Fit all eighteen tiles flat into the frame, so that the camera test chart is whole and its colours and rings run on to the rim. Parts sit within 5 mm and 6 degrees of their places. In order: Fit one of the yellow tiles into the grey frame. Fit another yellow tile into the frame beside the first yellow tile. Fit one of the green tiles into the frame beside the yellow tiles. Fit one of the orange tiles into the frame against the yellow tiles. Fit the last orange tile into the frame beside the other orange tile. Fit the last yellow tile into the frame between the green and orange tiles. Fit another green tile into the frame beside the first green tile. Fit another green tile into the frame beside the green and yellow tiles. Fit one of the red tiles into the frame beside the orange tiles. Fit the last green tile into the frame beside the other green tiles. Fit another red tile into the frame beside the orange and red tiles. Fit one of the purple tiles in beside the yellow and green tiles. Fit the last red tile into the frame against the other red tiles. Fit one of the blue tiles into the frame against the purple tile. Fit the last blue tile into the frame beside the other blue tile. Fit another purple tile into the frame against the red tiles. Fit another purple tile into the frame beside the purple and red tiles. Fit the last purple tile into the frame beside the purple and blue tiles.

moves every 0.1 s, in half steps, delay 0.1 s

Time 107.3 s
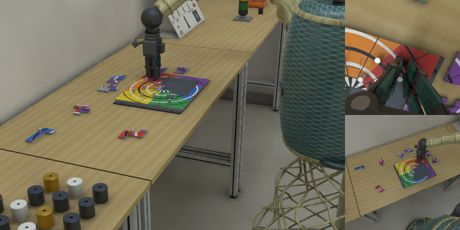C526 R481682728500600500536500593019e576566773

hold
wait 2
R501472497
R499446496500500500509
R486448490500492500500e504488494
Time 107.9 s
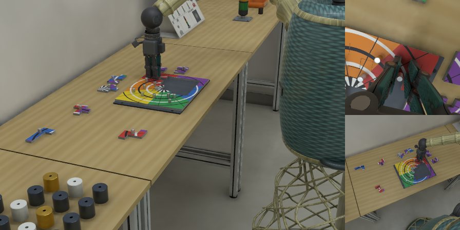C526 R481680728500600500537500593018e577565773

R468470481500480500500e480498490
R443490469500466500500e447500476
R422498459500452500500e424502463
R408498449500444500500e411508457
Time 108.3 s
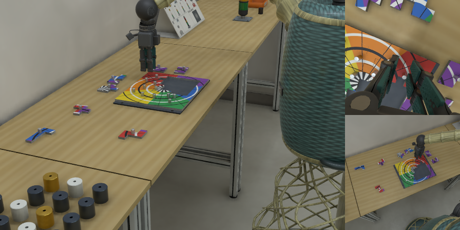C526 R476673725500600500527500596027e573563770

R405498446501440502500e410514455
R401500445501438502500e409518451
R401502445499440503500e413524450
R411500450499446503500e425524454
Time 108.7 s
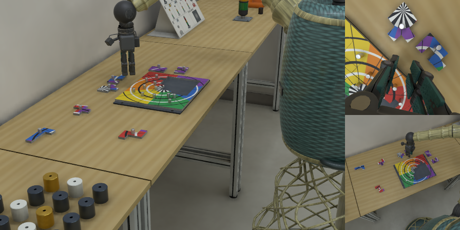C526 R454673713501600500479500598027e553566760

R426500458499454503500e440522459
R445506470499464503500e456520471
R464514481501476502500e468520481
R482518489501488502500
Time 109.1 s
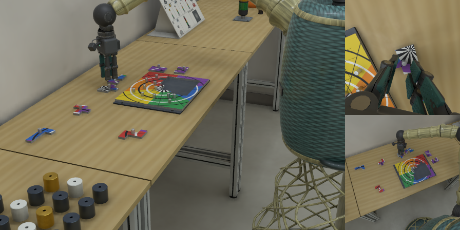C526 R438673704501600500447501585027e539571750

R492518494
R497510499501498502500
hold
hold
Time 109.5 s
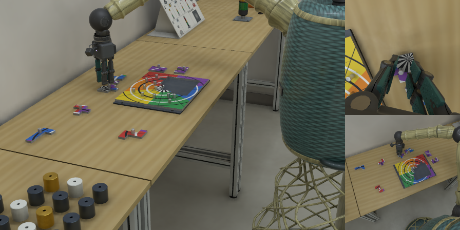C526 R435677703501600500442500581027e535573749

hold
R499500498
R499506498
R500516500
R503524501
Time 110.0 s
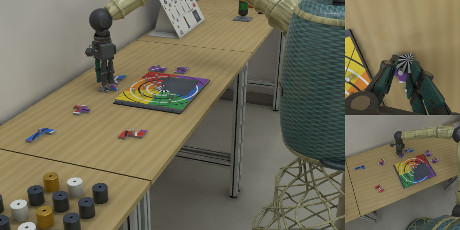C526 R435677703500600500442500581027e535573749

R503526501
R500520500
R499510498
R501504497
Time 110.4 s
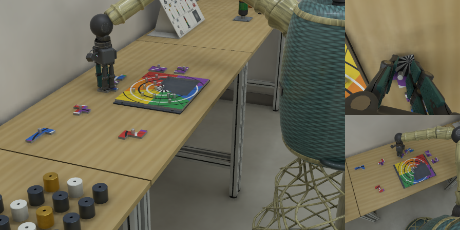C526 R435683703500600500442500581027e534575748

hold
R500500500
R500500500498500501480
hold
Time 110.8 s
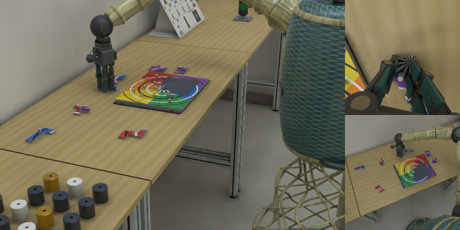C526 R435683703500600500442500581027e534575748

hold
hold
hold
hold
R500464500
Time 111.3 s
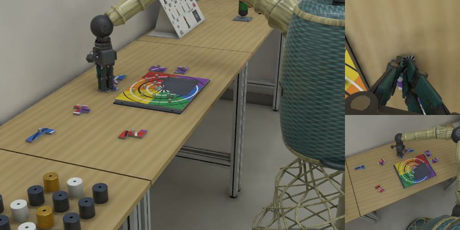C526 R435683703500600499442501581011e534575749

R504434499e518476504
R518436496e525474511
R535462497e531478517
R559482494e541480526
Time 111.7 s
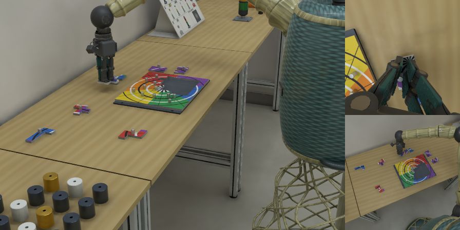C526 R436675703500600499442500581011e538571750

R585494494502498499500e553482537
R599496491e560484541
R607498491499498498500e566488543
R609500490e567490542
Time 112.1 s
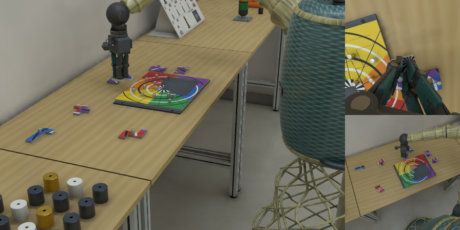C526 R453671702499600500441499581011e549567757

R611498491499498498500e567492540
R611498491499496498500e567498540
R609498490e566502539
R597500492501498496500e558506533
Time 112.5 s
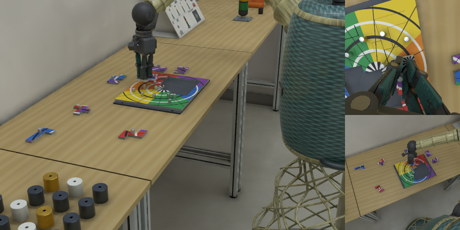C526 R477671700498600500439499580011e565565767

R582502493e548508528
R559510494e532510521
R540518495
R522528497
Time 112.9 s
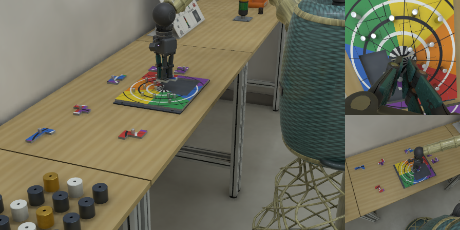C526 R494672698499600500439500579011e576567773

R508532499500498500500
R502526499
R501514497
R501504497
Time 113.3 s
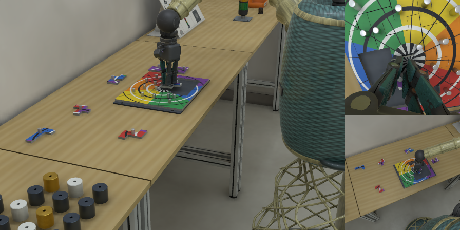C526 R497678698500600500438500578011e575568774

R500500500
hold
hold
hold
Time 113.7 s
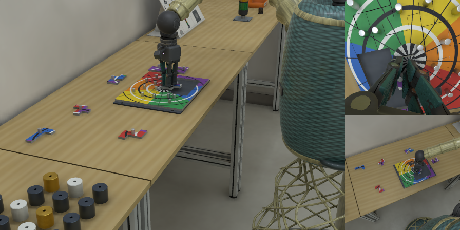C526 R497679698500600500438500578011e575569774

R500502500
R500504500
R500506500
R500508500
R499510498500502500500
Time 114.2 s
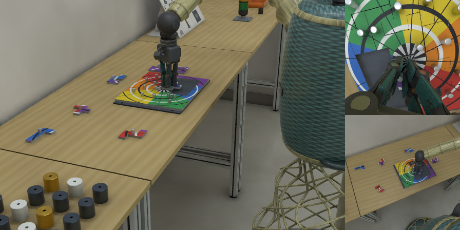C526 R497680698500600500438500578011e574569774

R499510498
R499508498
R499502498
hold
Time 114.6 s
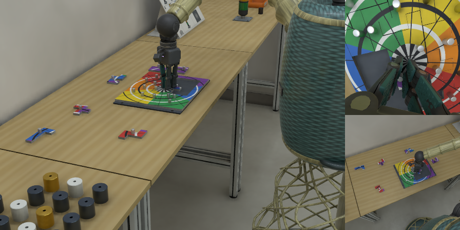C526 R497682698500600500439500579011e573569773

hold
R500500500500500500510
R500500500500500500507
hold
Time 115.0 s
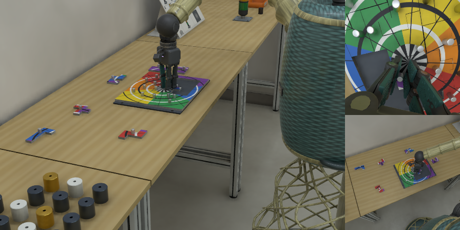C526 R497682698500600500439500579021e573569773

hold
hold
hold
R501472497e512498504
R501448496500500500509e520490504
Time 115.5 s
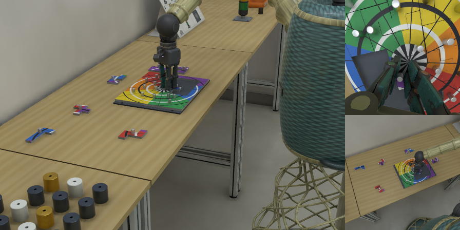C526 R497682698500600500439500579018e573569773

R495450480e503480490
R486468460e474472473
R475488433e441466451
R468498407e417462431
